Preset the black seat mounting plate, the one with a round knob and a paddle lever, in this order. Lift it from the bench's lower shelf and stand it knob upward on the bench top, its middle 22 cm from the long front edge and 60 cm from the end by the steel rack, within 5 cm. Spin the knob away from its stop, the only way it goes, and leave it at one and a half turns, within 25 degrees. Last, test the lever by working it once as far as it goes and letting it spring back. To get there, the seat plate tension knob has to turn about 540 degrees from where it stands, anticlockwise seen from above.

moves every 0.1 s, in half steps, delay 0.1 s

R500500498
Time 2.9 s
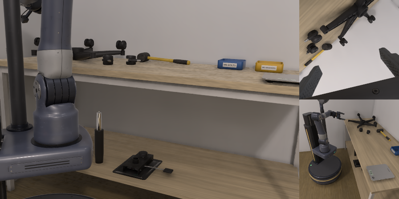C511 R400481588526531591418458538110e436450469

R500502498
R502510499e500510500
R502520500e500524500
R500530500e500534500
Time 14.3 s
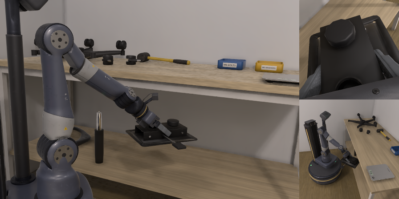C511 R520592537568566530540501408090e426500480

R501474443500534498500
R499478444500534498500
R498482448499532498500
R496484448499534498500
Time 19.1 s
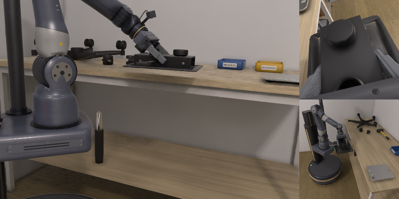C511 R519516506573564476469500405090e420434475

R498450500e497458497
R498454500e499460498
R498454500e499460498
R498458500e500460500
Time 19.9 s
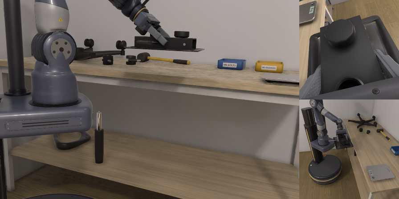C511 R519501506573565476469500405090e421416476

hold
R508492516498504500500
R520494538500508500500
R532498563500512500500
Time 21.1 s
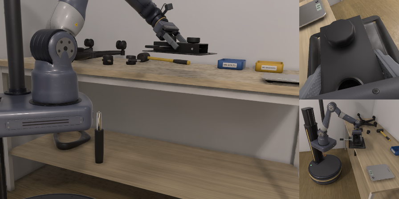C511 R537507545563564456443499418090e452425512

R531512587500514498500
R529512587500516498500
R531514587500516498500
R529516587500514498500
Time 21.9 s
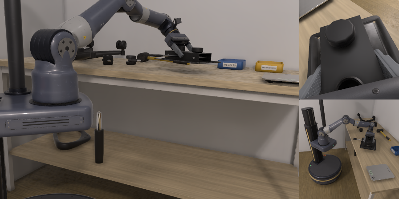C511 R549518582550564442425499434090e471461546

R506534526
R504526511
R500512502500500498500
R499500498
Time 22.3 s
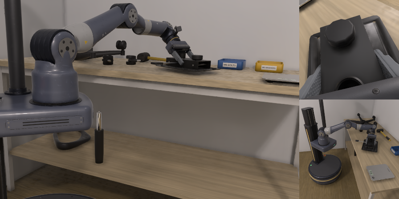C511 R550526588550564441424500435090e474476552

hold
hold
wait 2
R497492497
R497494497
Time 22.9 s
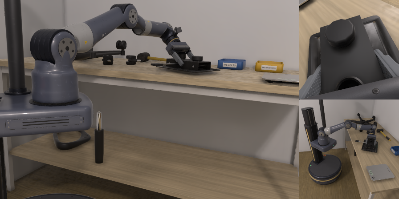C511 R551527588550564441423500436090e474476552

R496498499
R496502499
R498504500
R499504498
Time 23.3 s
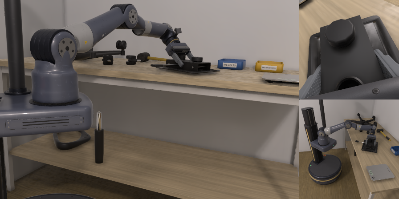C511 R550528588550564441423500436090e474477553

R497502497
R497502497
R496504499
R498508500
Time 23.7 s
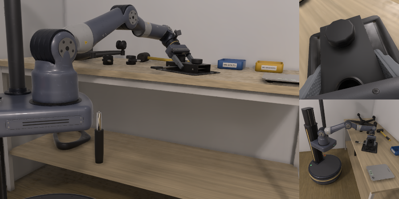C511 R550530588550563441424500436090e474478553

R498492500500500500500
hold
hold
hold
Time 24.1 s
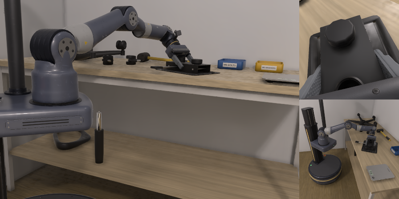C511 R550530588550563441424499436090e475479553

hold
hold
R499498496502500500520
hold
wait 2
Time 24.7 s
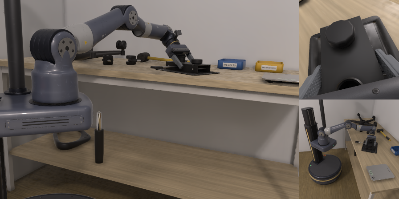C511 R550530588550564441423500436100e475478553

hold
hold
hold
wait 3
R499496496
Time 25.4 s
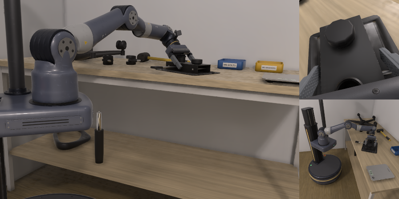C511 R550530588549564441424500436110e475478553

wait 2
R499498498
hold
R499496498
R499478498
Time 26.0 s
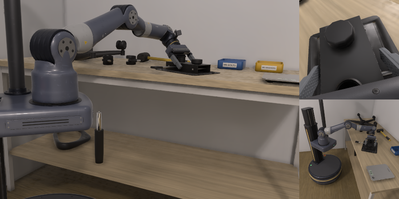C511 R550530587549564441424500436110e475477553

R499456496504502499500
R501448488516512502500
R503456480530524505500
R505470477539534507500
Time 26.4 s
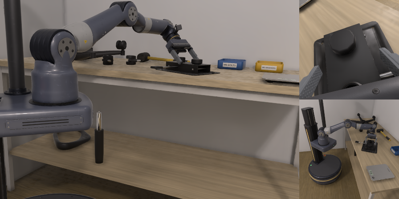C511 R550524587549565442422502437110e475474551

R505488479543540510500
R507494481545542511500
R508492481547542511485
R510488484547542511500
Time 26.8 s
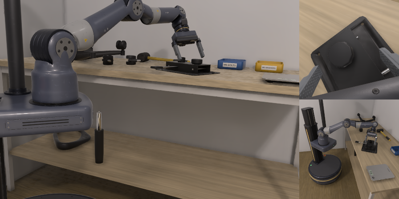C511 R552520582527586456407512466110e480468544

R513488487544542512474
R515488489542542512500
R517484490542542512477
R512484493534536512500
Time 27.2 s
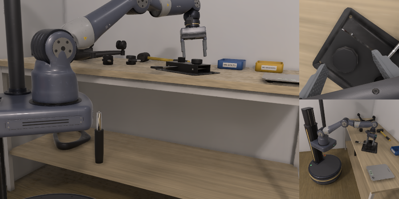C511 R555518580509598482400510503081e486462534

R509488496524526510500
R505494497513514505500
R501496496
hold
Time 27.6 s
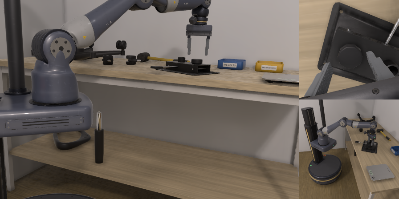C511 R557516579500600500403500524066e489460528

hold
R498516501
R497534503
R498536501
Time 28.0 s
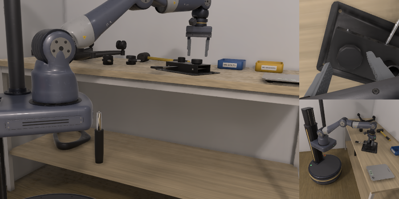C511 R557518579500600500403500524066e489460528

R500528500
R500518498
R499512498
R499504498
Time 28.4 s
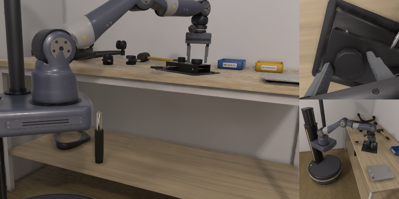C511 R557524579500600500403500524066e489460529

hold
hold
R499498498500500500481
hold
hold
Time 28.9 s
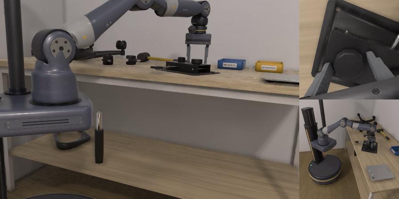C511 R557525579500600500403500524061e489460528

hold
R500498498502496500500
R500498498502472500494
R500498498500444500500
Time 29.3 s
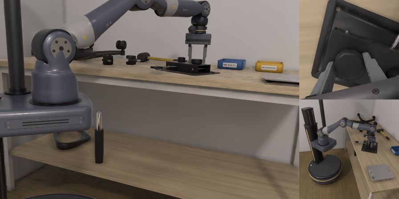C511 R557525579500600500403500523052e489460528

R499498498500420498500
R499498498500404498500
R499498498500398498500
R500498498501398496500
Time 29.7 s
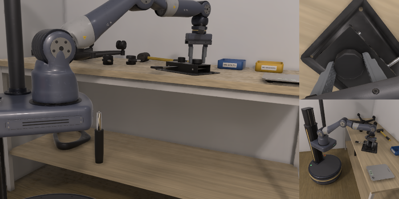C511 R557525579499600500405500468051e489460528

R500498498501398496500
R500498498501396496500
R500498498501398496500
R500498498501396496500
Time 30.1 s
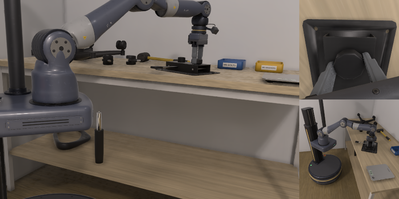C511 R557525579499600500455499411051e490461529

R500498498502398499500
R500498498502398499500
R500498498502398499500
R499498498502398499500
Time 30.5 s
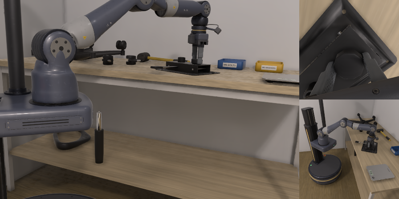C511 R557525579500600499531499405051e489461529

R499498498502396499500
R499498498500398498500
R500498498500398498500
R500498498500398498500
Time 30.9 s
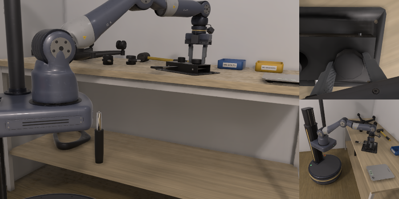C511 R557525579500600500589500454051e489460528

R500498498499396498500
R500498498499396496500
R500498498501398496500
R500498498501398496500
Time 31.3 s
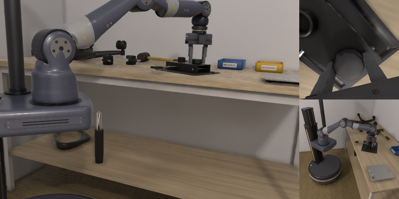C511 R557525579499600500596501529051e490461529

R500498498501398494500
R500498498503398495500
R500498498503398497500
R500498498503400497500
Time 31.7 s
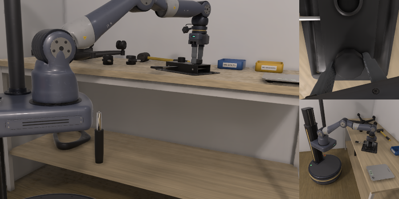C511 R557525579499600499548501588052e490461529

R500498498503422497500
R500498498502446499515
R500498498504472499500
hold
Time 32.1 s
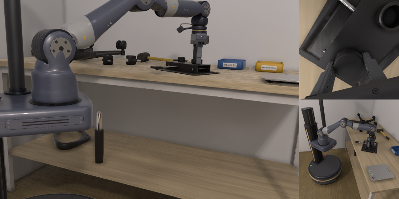C511 R557525579500600499490501599055e490461529

R498496500
R498498500500504500500
R498498500500528500500
R499498498500558502500
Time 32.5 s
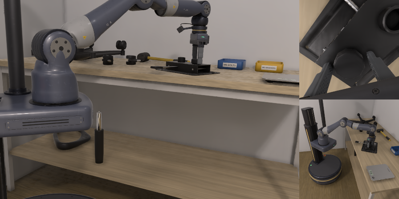C511 R557525579500600500487500599066e489460528

R499498498500584502500
R499498498500598500500
R499498498502602500500
R499498498501606502500
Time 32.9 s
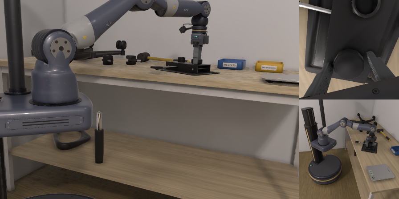C511 R557525579500600500544500590066e489460528

R500498498500606502500
R500498498500604502500
R499498498501604502500
R499498498501606502500
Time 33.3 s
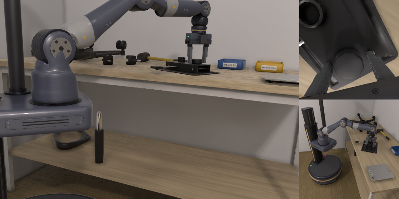C511 R557525579500600500595500531066e489461529

R499498498500608502500
R499498498500608502500
R498498500500606500500
R498498500502606500500
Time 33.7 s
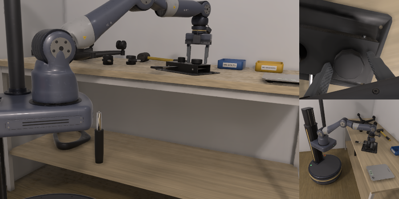C511 R557525579500600500588500453066e490461528

R499498498501604502500
R501498496501606502500
R499498498500604502500
R499498498500604502500
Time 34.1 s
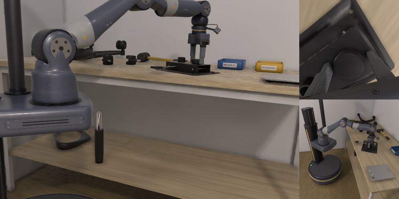C511 R557525579500600500527500404066e489460528

R499498498500606502500
R499498498502606500500
R498498500502606500500
R499498498500600502500
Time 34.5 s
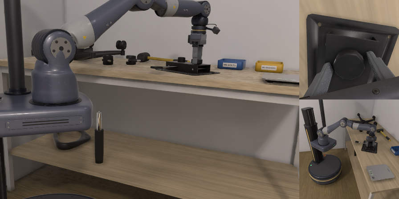C511 R557525579500600500449500414066e489460528

R500500498500580502500
R500498498502554500500
R499496498502530500500
R499496498500510500500
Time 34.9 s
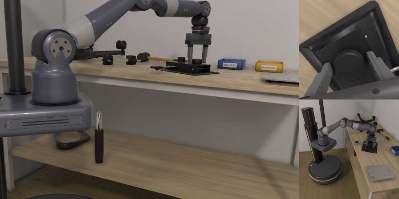C511 R557525580500600500409500458066e489460528

hold
hold
R499498498500500500480
hold
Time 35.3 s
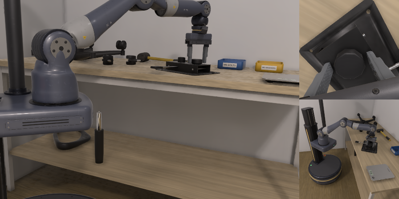C511 R557525579500600500407500463066e489460528

hold
hold
R500498498500494498500
R500498498500470498494
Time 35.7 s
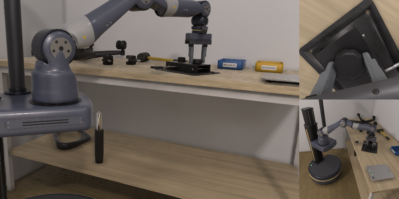C511 R557525579500600500407500463052e489460528

R500498498500442498500
R500498498500418498500
R500498498500400498500
R500498498501396496500
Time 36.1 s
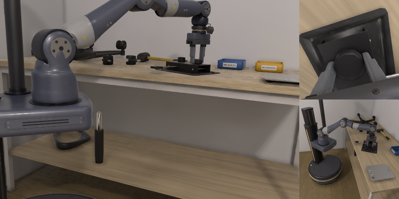C511 R557525579499600500429499429051e490461529

R500498498501394496500
R500498498503392497500
R500498498502394499500
R500498498502394499500
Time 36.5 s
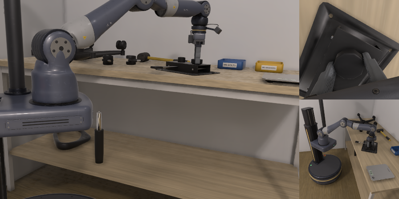C511 R557525579500600499501499400051e489461529

R500498498502392499500
R500498498502392499500
R500498498500394498500
R500498498500396498500
